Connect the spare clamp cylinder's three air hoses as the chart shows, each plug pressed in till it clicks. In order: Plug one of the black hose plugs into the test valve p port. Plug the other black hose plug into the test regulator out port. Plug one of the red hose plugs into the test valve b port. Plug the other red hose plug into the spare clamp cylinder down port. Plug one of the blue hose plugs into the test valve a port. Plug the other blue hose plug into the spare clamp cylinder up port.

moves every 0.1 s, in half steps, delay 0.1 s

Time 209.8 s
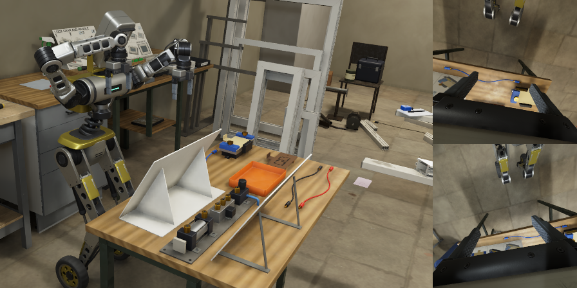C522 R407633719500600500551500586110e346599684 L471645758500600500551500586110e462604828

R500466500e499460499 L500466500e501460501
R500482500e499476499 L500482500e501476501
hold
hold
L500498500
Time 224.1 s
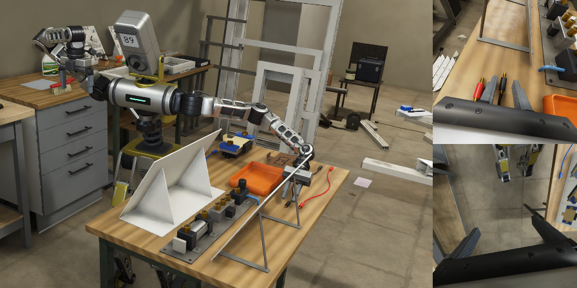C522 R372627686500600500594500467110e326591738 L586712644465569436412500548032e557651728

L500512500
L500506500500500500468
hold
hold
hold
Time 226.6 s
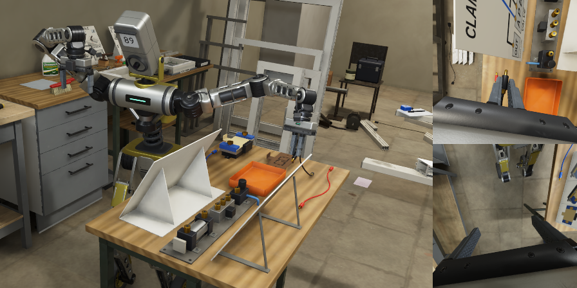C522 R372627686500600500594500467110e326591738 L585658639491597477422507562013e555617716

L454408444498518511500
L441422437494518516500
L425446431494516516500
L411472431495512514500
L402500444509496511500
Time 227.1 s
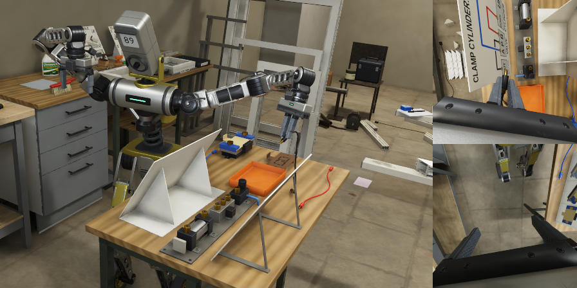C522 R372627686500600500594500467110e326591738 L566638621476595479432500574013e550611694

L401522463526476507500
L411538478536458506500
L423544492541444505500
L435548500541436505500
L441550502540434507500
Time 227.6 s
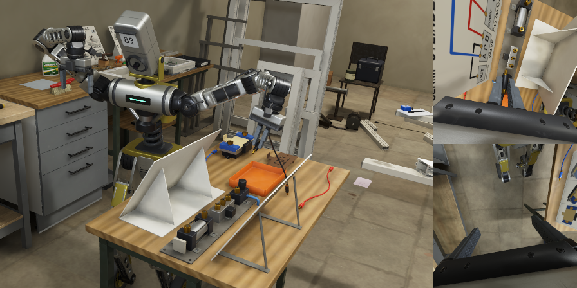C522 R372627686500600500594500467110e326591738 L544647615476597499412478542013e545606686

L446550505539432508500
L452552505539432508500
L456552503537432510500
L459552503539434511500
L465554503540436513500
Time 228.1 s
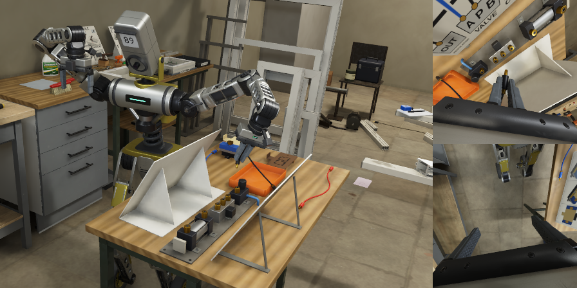C522 R372627686500600500594500467110e326591738 L529663617461590517412468465013e541606678

L469556501540436513500
L475558501543436510500
L479560499543436507500
L483566498540440504500e496522478
L487568496535448503500
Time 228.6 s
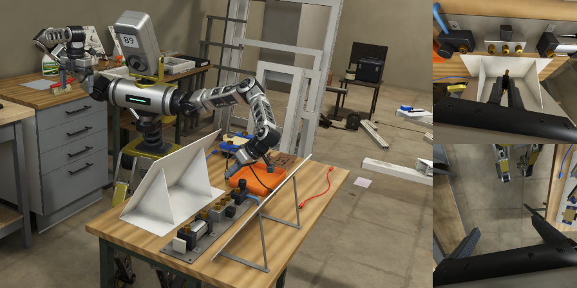C522 R372627686500600500594500467110e326591738 L522680617442578521452488413013e541613672

L493558496525462499500
L499542499513476495500
L499522501
L499506501500496500500
hold
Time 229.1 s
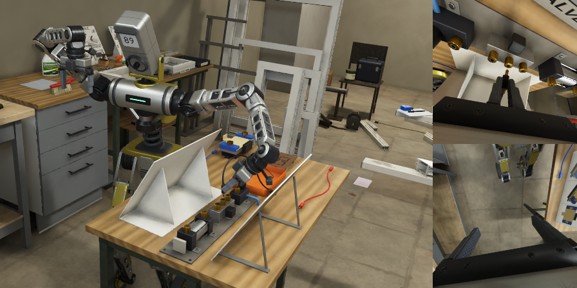C522 R372627686500600500594500467110e326591738 L521689616438577518471500404013e541616670

hold
hold
L501504496506502508500
L503508494509502514500
L503512497506500511500
L500508500
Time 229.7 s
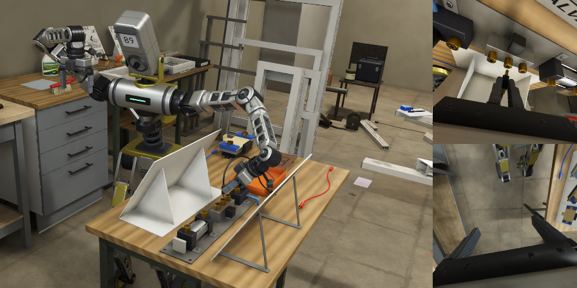C522 R372627686500600500594500467110e326591738 L521690616435572521471502404013e540620667

L500508500
L500510500
L500510500
L500510500
L500512500
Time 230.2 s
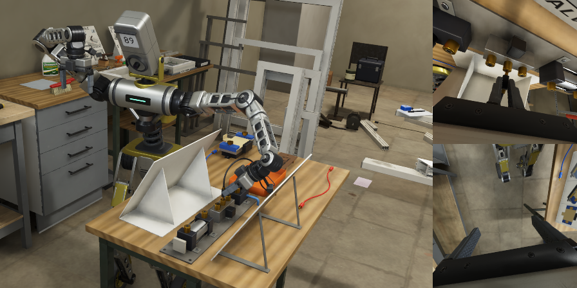C522 R372627686500600500594500467110e326591738 L522693616433571522471502404013e540622666

L500512500
hold
hold
L500504500
hold
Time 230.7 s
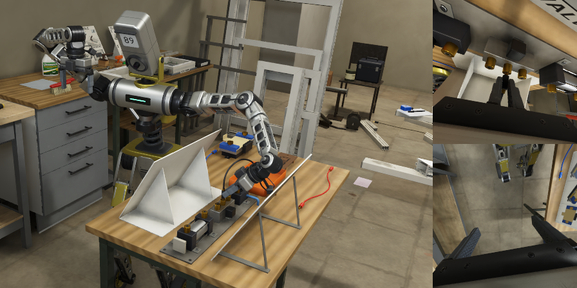C522 R372627686500600500594500467110e326591738 L522694616433571522471502404013e540623666

hold
hold
L500516500
L500526500
L500532500
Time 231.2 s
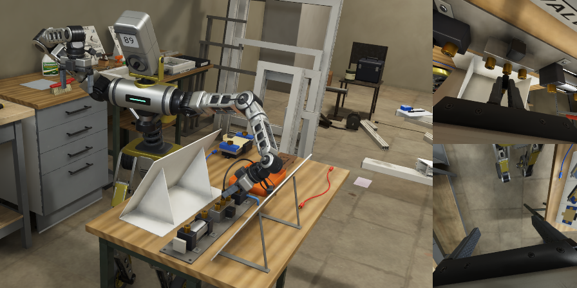C522 R372627686500600500594500467110e326591738 L522694616433571521471501404013e540623665

L501538501
L501538501
L501534501
L501530501
hold
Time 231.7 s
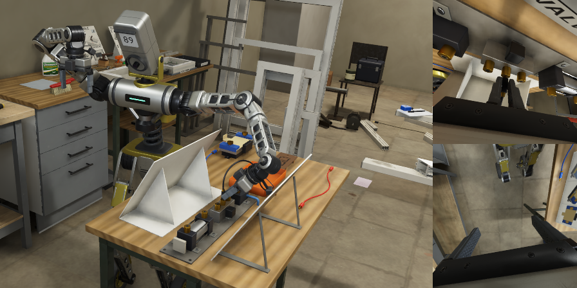C522 R372628687500600499594500467110e326591738 L521696615435573521471502404014e540623665

hold
L501528501
L501520501
L501504501
L501496501
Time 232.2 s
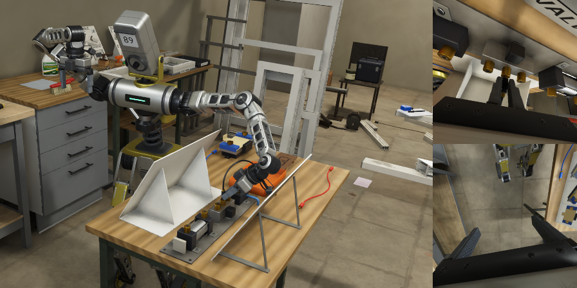C522 R372628686500600500594500467110e326591738 L521696615435573521471502404013e540623665

L501494501
hold
hold
hold
L501498501
L501500501502500507512
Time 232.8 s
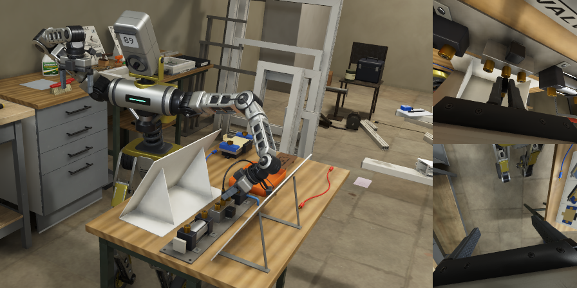C522 R372627686500600500594500467110e326591738 L521696616435573521471502404013e540623666

hold
L501502501
hold
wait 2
L503496503497502497500
L503492506493502490500
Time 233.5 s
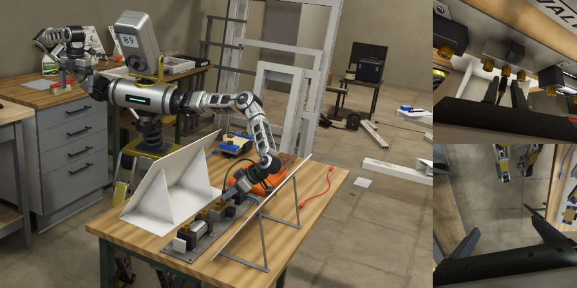C522 R372627686500600500594500467110e326591738 L521696615434573520472502404025e540623665

L500490503495500493500
hold
L500500500500500500500
hold
hold
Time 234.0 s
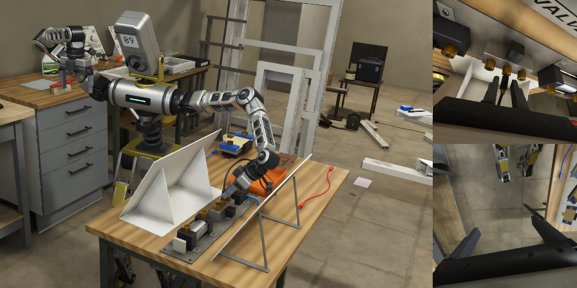C522 R372627686500600500594500467110e326591738 L522695616439577518472500404025e541619668

L500500500500500500474
hold
hold
hold
hold
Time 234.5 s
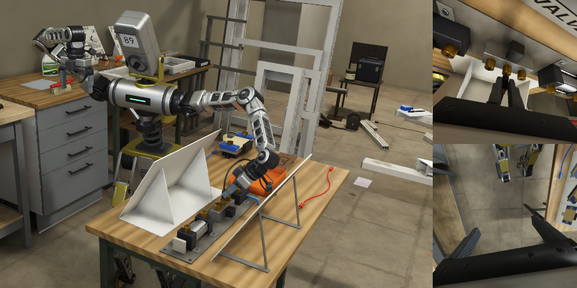C522 R372627686500600500594500467110e326591738 L522694616438577518472500404013e541619668

hold
L500514500
L500526500
L501532501
L501534501
L500530503
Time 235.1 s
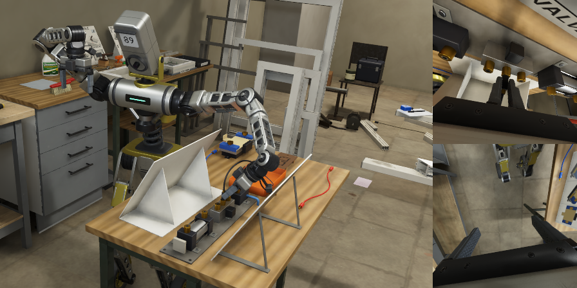C522 R372627686500600500594500467110e326591738 L522696616437576518471499404013e541621667

L501530501
hold
L503528503
hold
hold
L501512501
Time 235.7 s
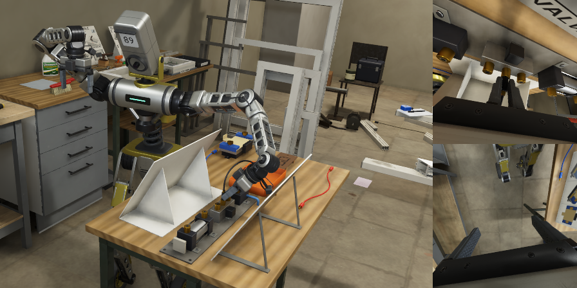C522 R372628686500600500594500467110e326591738 L521697616437575518471499404013e541622667

L503498503
L501496501
hold
L501496501
hold
hold
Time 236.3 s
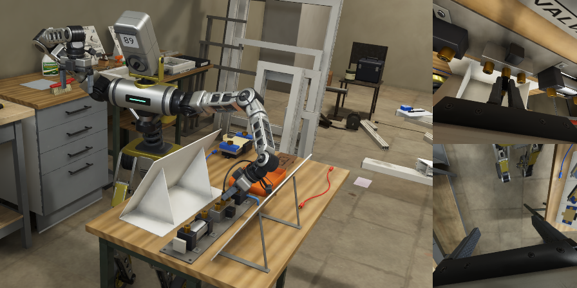C522 R372627686500600500594500467110e326591738 L521697616438577518472500404013e541620668

L501498501
L501500501500500500512
L501502501
hold
L500500500
hold
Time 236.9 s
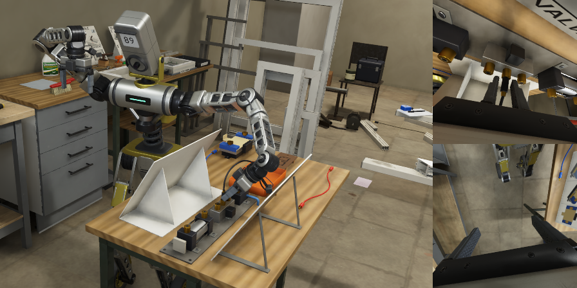C522 R372627686500600500594500467110e326591738 L522697616438577518472499404025e541621668

hold
hold
L509484502500500494500
L520464505498498490500
L532444516494496480500e493434531
L544434527490492472503e485408552
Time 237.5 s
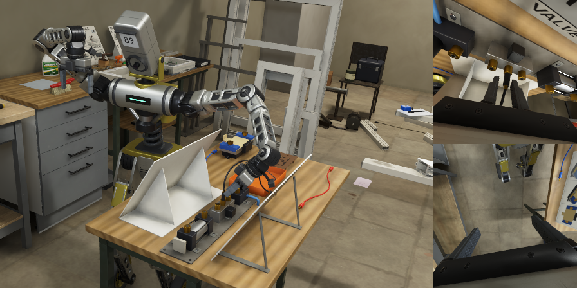C522 R372627686500600500594500467110e326591738 L526690617445582515473500404025e541613672

L554426539483488465500e482396576
L564426551477486460512
L573428559477484457500e467406609
L572436564477482457509e474432620
L572446564479480458500e482458622
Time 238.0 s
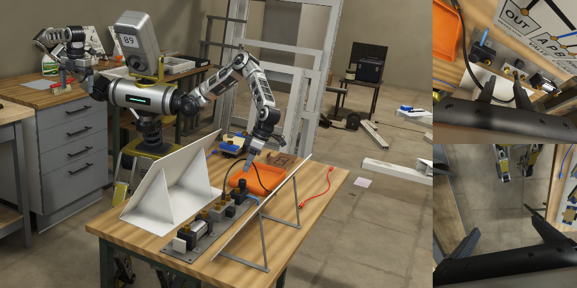C522 R372628686500600500594500467110e326591738 L543670632479597490485487402046e534587699

L572456564479478461510e491482619
L569468561483480465500e512514617
L567480560489480468509e531546611
L576496565494474468500e535562595
L585512573502468469507e531566578
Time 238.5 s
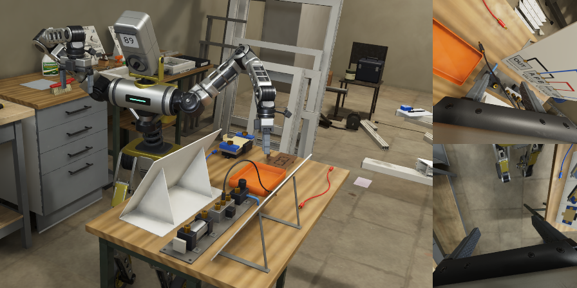C522 R372627686500600500594500467110e326591738 L561663647511596475498475403065e537590726

L584536575513464471500e533560541
L581562569525462476500e538556506
L572584555532462480500e540544466
L558596543533462482500e536524432
L541598530531468485500
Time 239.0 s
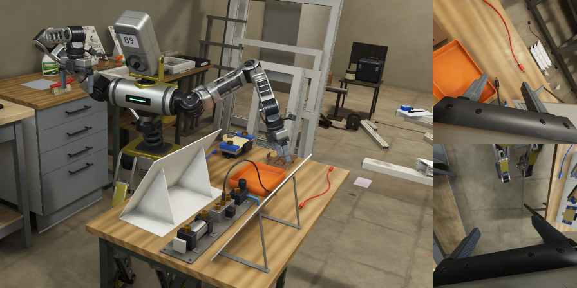C522 R372628686500600500594500467110e326591738 L582678665538593501527490404072e546606734

L529590519524474486500
L519570509514484488500e516510436
L509546505507492493500
L503522503503496497500
hold
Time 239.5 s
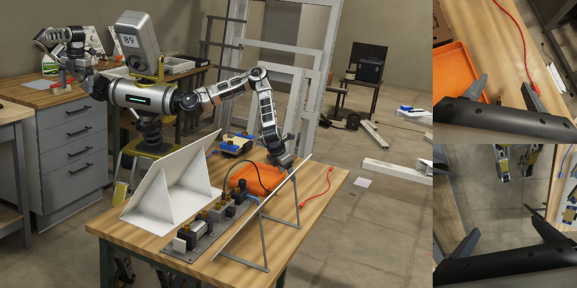C522 R372627686500600500594500467110e326591738 L588697669545587521543500410072e552609717

hold
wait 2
L497486497503502503500
L490474493507502510481
L471482481516504521500
L451500468521506530477
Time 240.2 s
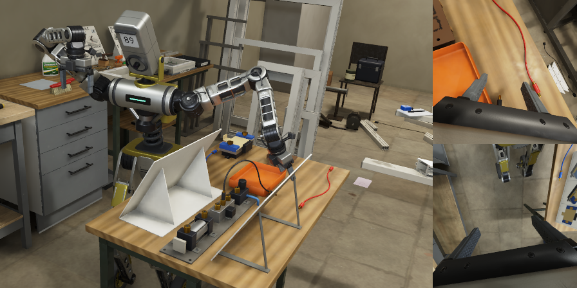C522 R372627686500600500594500467110e326591738 L586694668541588525542506409053e552610714

L443518464521506533500
L446532470517504529500
L462534482511502521500
L481526491505500510500
L494514497502500504500
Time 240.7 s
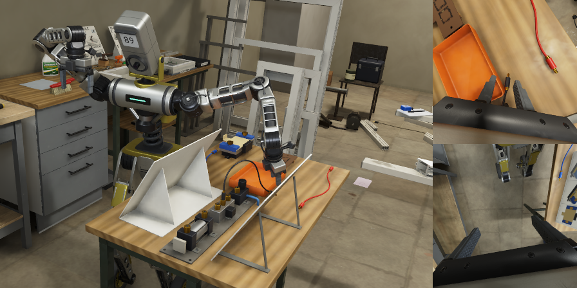C522 R372627686500600500594500467110e326591738 L574699661520591537534529410038e555617705

hold
L500502500
hold
hold
hold
L504518501499516507489
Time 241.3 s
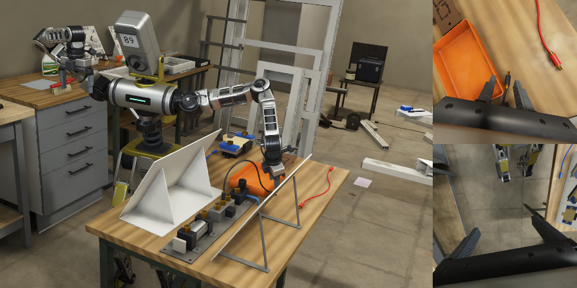C522 R372627686500600500594500467110e326591738 L573701660519591538533530411038e555619703

L509536502501530514500
L506540503500524511500
L501536499499514507500
L497530497
L494524497
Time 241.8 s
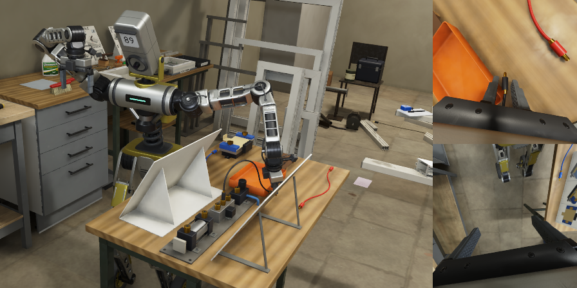C522 R372627686500600500594500467110e326591738 L574710660517592534514532406027e556621702

L493516496
L493508496500500500473
hold
hold
hold
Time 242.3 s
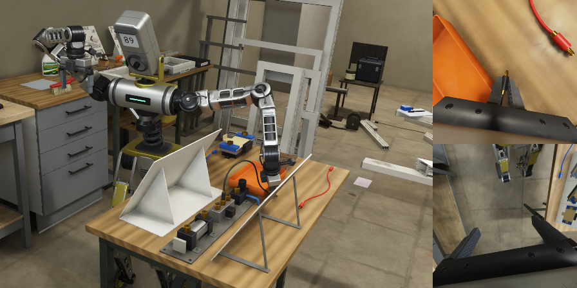C522 R372627686500600500594500467110e326591738 L573713660517592534514532406013e556622701

hold
hold
hold
L499482499499500504500
L496460496496502510500e499490521
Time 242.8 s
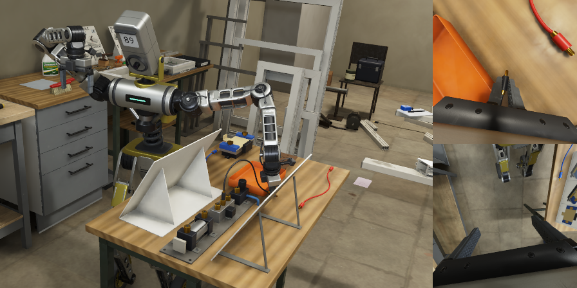C522 R372627686500600500594500467110e326591738 L573713660517593534514532406013e556622701

L491434492491504519500e499484537
L485416484486504530500e499484543
L476414478482504538500
L465422473480506542500
L456432471481508545500
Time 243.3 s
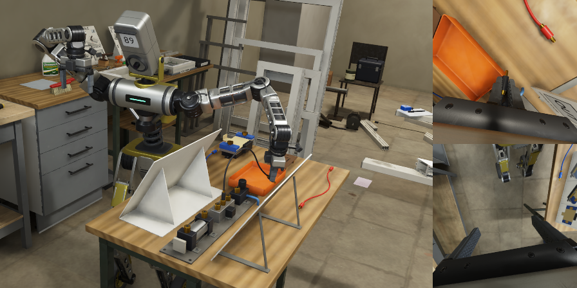C522 R372627686500600500594500467110e326591738 L568693655493597522504522403013e556619710

L448444468482506546500
L439456468485504546500
L431470469489504547500
L422486469492504547500
L418504471493504546500
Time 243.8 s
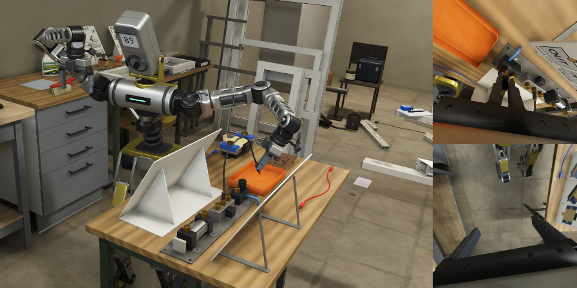C522 R372627686500600500594500467110e326591738 L549680646449585509492506401013e557624710

L427528476495504541500
L441544481499502534500
L464542489498500523500
L484532496498500511500
L496516499
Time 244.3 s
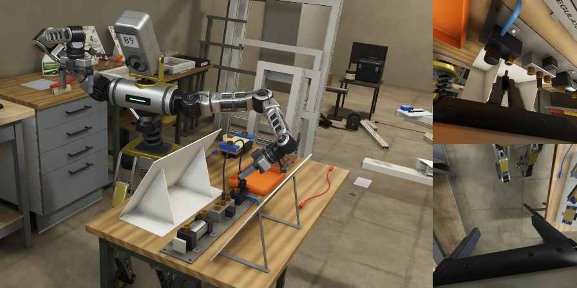C522 R372627686500600500594500467110e326591738 L536689642428569508489500401013e558630704

hold
hold
hold
hold
L499510501
L497518500
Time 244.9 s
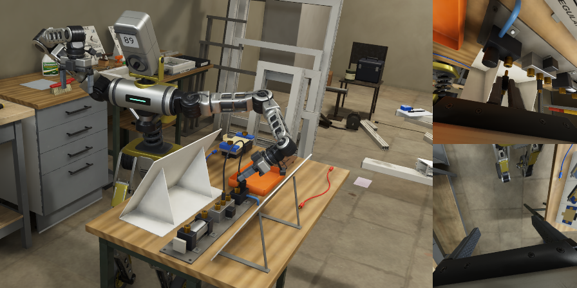C522 R372627686500600500594500467110e326591738 L536690642428569508489500401013e558630704

L497516500
L500512500
L500510500
L500512500
L499512501
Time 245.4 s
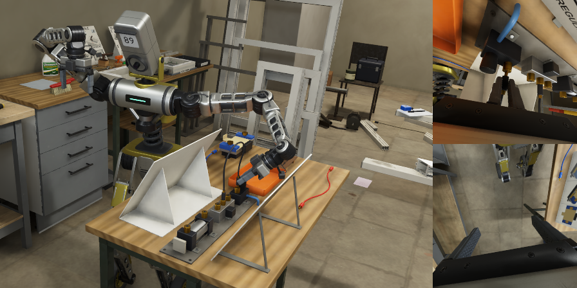C522 R372627686500600500594500467110e326591738 L536694642428569508489500401013e558631703

L499512501
L499512501
L499506501501502501500
hold
hold
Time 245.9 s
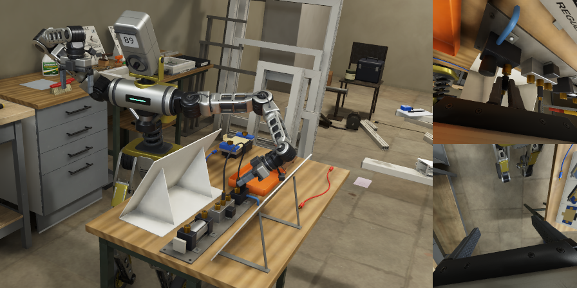C522 R372627686500600500594500467110e326591738 L536695642427568508489500401013e558631702

L496514502500500497500
L496524502501500496500e501510499
L493530502501500496500
L493536502501502493500
L494536503
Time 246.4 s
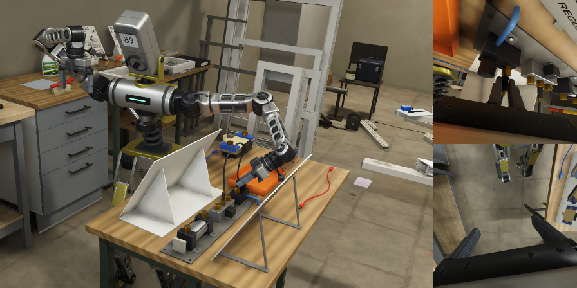C522 R372627686500600500594500467110e326591738 L535696642428569507489499401014e558632702

L496534502
L494526503
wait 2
L499512501501502499500
L501500501503502503500
L501496501
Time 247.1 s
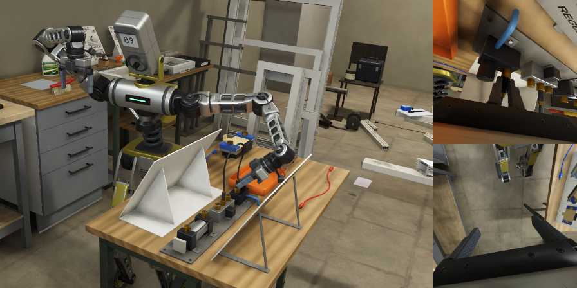C522 R372628686500600500594500467110e326591738 L535698642428569507489499401013e558632702

hold
hold
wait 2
L501500501
L501502501500500500512
hold
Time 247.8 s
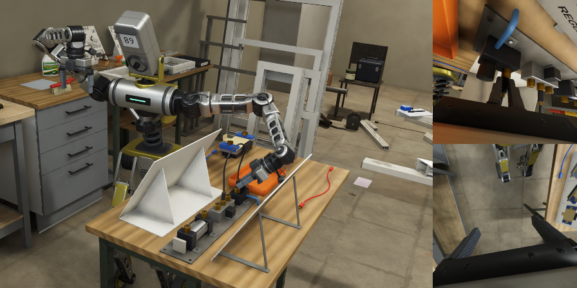C522 R372627686500600500594500467110e326591738 L535698642427568508488500401013e558632702

hold
hold
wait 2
L514488499493502499500
L530472497480504498500
L554456498463510499500
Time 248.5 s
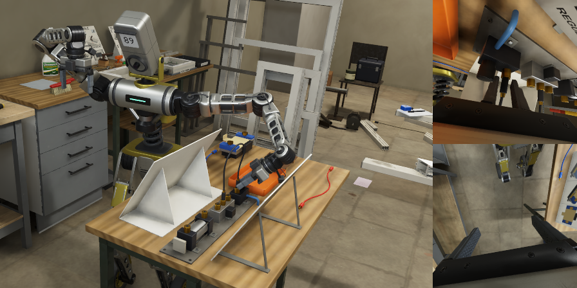C522 R372627686500600500594500467110e326591738 L536697642428569507488498401025e558632702

L576448500448518501500
L586454501441522500500
L588466502438524497503
L585476502436526493500
L582486502436528487500e503530503
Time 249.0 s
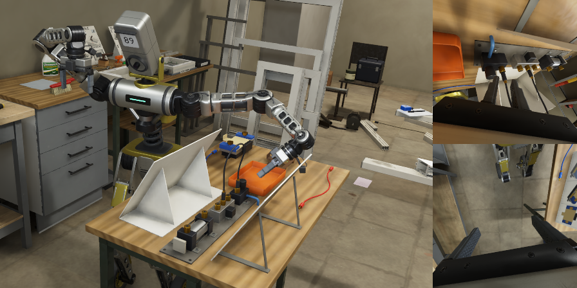C522 R372627686500600500594500467110e326591738 L559684642428567483470448420028e559633709

L577496503438528481500e503528497
L572502504440526477503
L567508504442526471500
L562512503443526464500
L558518502447524460500
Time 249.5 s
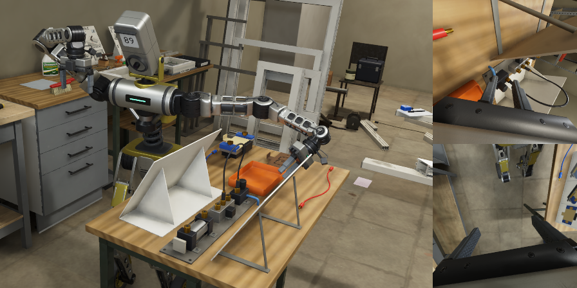C522 R372627686500600500594500467110e326591738 L579684643435566462441425471031e559639709

L555522502450522457500
L551526501452522455500
L545530501454522452503
L543536501458520451500
L538538500461520448500
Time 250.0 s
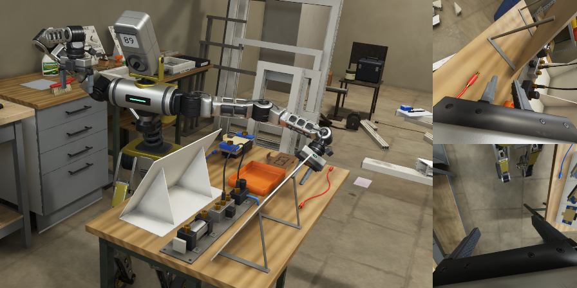C522 R372627686500600500594500467110e326591738 L592690643452568444415450513034e559643713

L531544502467518450500
L524546500471516457500e491540530
L516540501478512468500
L508530500486508479500
L503516500
